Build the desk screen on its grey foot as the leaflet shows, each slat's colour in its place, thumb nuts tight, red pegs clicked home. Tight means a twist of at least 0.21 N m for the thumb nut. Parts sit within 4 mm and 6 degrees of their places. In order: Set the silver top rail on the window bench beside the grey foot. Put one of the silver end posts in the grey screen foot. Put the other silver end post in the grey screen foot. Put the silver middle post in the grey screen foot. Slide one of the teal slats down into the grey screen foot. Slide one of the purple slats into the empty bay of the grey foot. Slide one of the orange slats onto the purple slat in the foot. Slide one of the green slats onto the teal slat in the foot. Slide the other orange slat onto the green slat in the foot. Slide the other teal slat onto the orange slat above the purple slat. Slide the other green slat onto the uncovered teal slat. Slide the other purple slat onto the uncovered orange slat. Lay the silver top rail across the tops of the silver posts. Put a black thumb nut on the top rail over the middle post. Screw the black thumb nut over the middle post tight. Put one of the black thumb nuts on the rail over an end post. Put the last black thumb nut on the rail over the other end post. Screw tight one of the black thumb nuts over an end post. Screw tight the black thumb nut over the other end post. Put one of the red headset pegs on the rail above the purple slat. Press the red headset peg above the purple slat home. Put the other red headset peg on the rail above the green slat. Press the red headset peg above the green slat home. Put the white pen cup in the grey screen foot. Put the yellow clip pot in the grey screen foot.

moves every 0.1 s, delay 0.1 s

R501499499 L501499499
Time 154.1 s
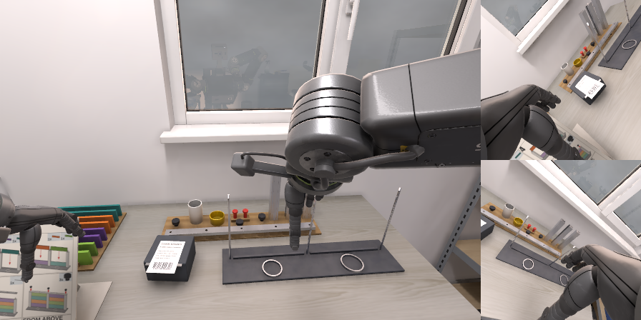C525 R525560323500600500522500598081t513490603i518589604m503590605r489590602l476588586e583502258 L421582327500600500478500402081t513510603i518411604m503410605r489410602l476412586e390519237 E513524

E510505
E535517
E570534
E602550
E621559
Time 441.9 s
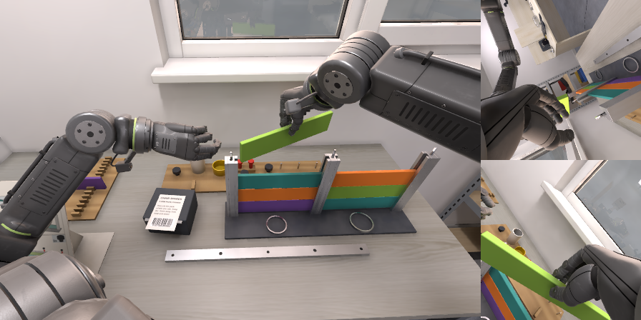C542 R530571353501599514470487595004t512529605i522544606m505546605r492536547l482535543e587539269 L486577348552537577417501556017t513475605i520446605m505446605r491466555l482468549e403598284 E532541

R502526504505516500500 L456533538499461501500
R501525502t504520492m499491495r499501499 L454534535498461501500
R501518500 L452534531498462500500
L451534528497462500500
R500503498 L449534525496462500500
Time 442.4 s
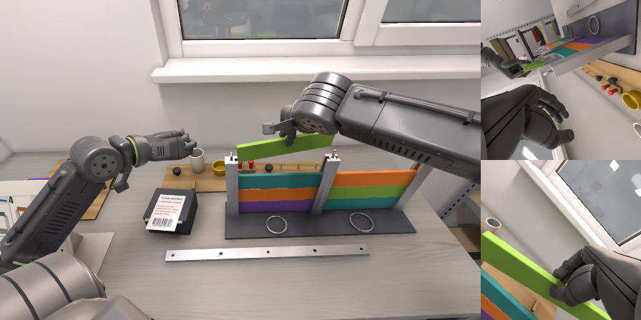C542 R531581356505598519492481598004t512529605i522544606m504546605r491536547l482535543e585540271 L466591366505539592400501505017t513475605i520446605m505446605r491466555l482468550e405606273 E532541

L448534522495461499500e534533493
L446534519495461498500e539533496
L446534516495462498500e542532500
L446533513494462497500
L446532511494462496500
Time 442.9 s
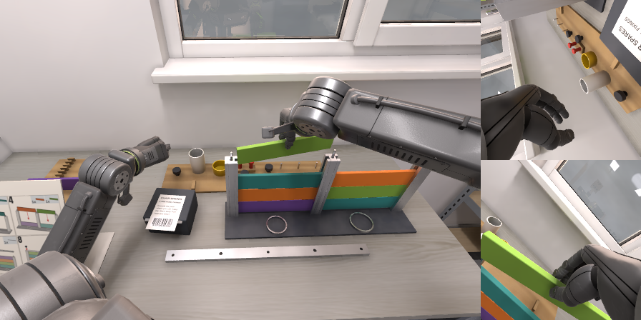C542 R531582356505598519492481598004t512529605i522544606m504546605r491536547l482535543e585541271 L442606375458546578412501452017t513475605i520446605m505446605r491466555l482468550e418618269 E532541

Rt505520493i495488495 L447531509494462495500
L448529508495463494500
L451527507495463493500
L453526507496463492500
L458524508497463492500
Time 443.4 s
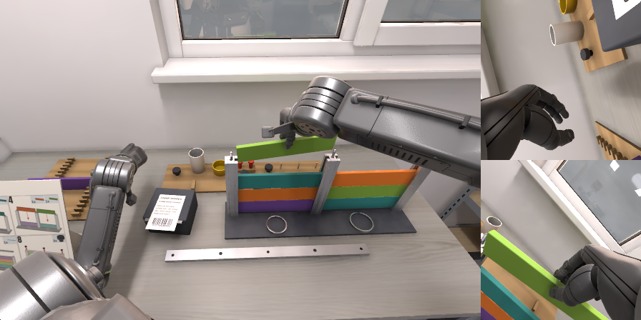C542 R531581356505598519491481598004t512528605i520544606m504545604r491536547l482535543e585541271 L418620379429556543449501414017t513475605i520446605m505446605r491466555l482468550e433626274 E532541

L462521509498464492500
Rt504521492m501493497 L469517509498468492500
L475514508499474494500
L480513505500483496500
L481514502
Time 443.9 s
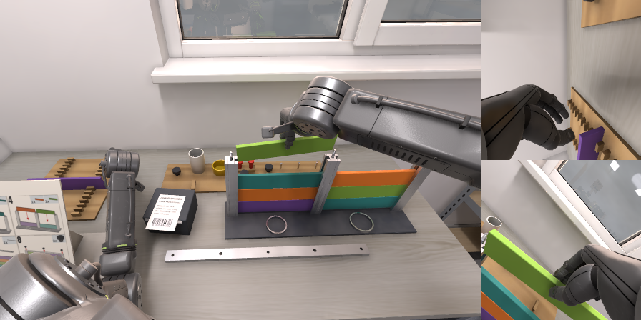C542 R531581356505598519491481598004t513529605i520545606m505546605r491536547l482535543e585541271 L402629381425566504495500400017t513475605i520446605m505446605r491466555l482468550e445625288 E532541

L482514500
L483514499500499500500
L487510499
hold
hold
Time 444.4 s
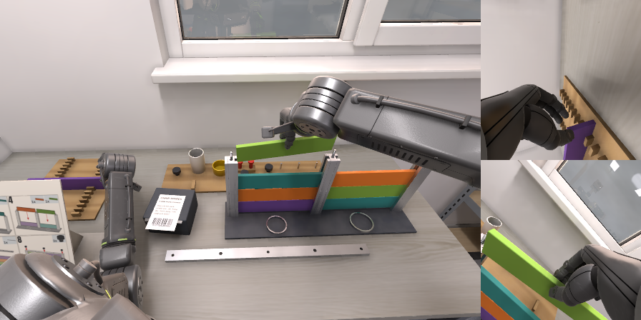C542 R531581356505598520491481598004t513529605i520545606m505546605r491536547l482535543e585541271 L395636382426567498503500400017t513475605i520446605m505446605r491466555l482468550e444624290 E532541

L500499499
hold
hold
R500499498500503501500
R500498499501505502500
R501498499501506503500
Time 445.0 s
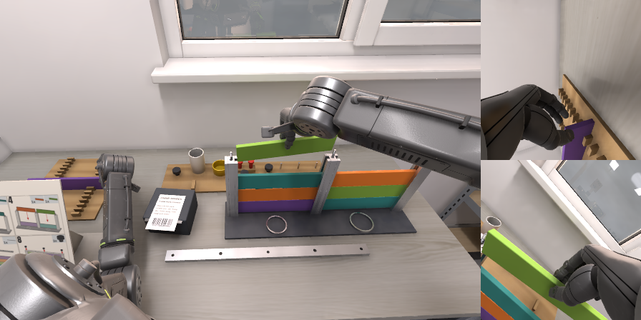C542 R531581356504598519493481598004t513529605i520545606m505546605r491536547l482535543e585541271 L394636382426567498503500400017t513475605i520446605m505446605r491466555l482468550e443624290 E532541

R501498499501505503500
hold
hold
R500499498500501500500
Ri498488496m499492496
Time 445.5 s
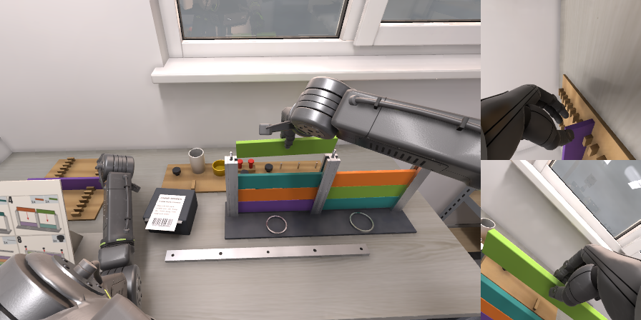C542 R531581356503598520499480598004t513529605i520545606m505546605r491536547l482535543e585541271 L394636382426567498503500400017t513475605i520446605m505446605r491466555l482468550e443624290 E532541

hold
L500499498
R500500499
R500502499501500499500t504521492i496491497
R500504499
